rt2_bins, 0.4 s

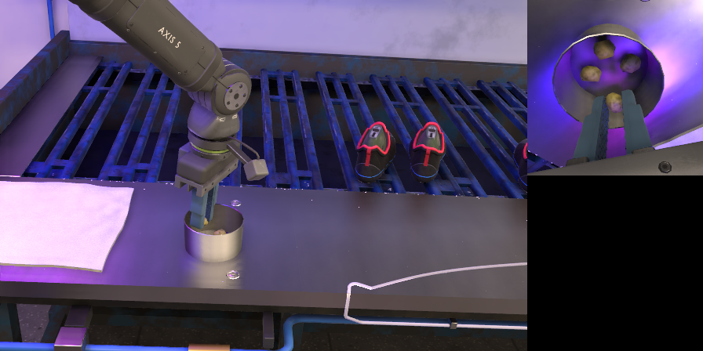R 414 -347 48, 5 9 -99, -89 45 0, 17. Camera -417 -396 567, 88 -5 -47, -2 -100 6

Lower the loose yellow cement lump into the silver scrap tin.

0 128 128 110 128 128 128 255
